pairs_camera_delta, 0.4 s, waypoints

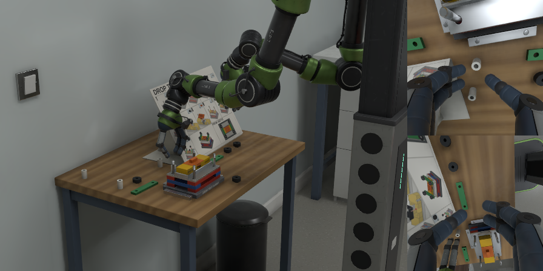R 98 -104 2185, 0 94 33, 78 21 -59, 22, tips 0 -20 146, 12 19 146, -12 19 147. L -105 54 2133, 6 92 38, -74 30 -60, 27, tips 0 23 145, 12 -22 147, -12 -22 147. Base. Camera 848, 0 -94 -34

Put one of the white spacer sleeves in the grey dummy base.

R: position x=+0 y=+0 z=+0 grip=+1 thumb thumb_x=+0 thumb_y=+0 thumb_z=+0 index index_x=+0 index_y=+0 index_z=-1 middle middle_x=+0 middle_y=+0 middle_z=+0 | L: position x=+0 y=+43 z=+12 rotation rx=+0.5 ry=+0.0 rz=+0.0 thumb thumb_x=+0 thumb_y=+0 thumb_z=+0 index index_x=+0 index_y=+0 index_z=+0 middle middle_x=+0 middle_y=+0 middle_z=+0 | base forward=+0 left=+0 turn_left=+0.0
